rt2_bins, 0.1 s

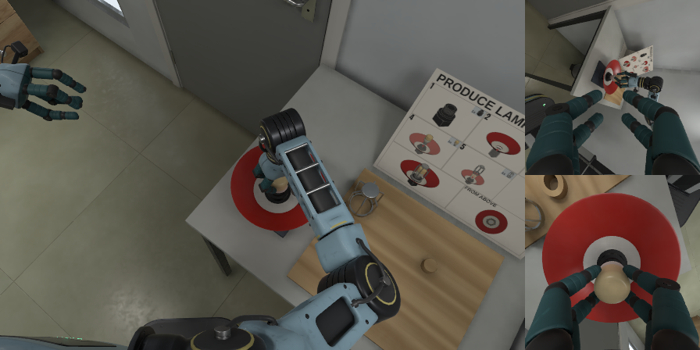R 466 -319 139, -1 0 -100, -37 93 0, 27, tips 19 -22 130, 19 21 131, -19 19 130, -19 -20 131. L 559 80 335, -5 -86 -51, -1 -51 86, 26, tips 18 21 131, 19 -21 131, -19 -21 131, -19 21 131. Base. Camera 113 -276 981, 40 -1 -92, -3 -100 -1

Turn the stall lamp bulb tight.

0 128 128 128 128 128 118 227 128 128 128 128 128 128 128 128 128 128 128 128 128 128 128 128 128 128 197 128 128 128 128 128 128 128 128 128 128 128 128 128 128 128
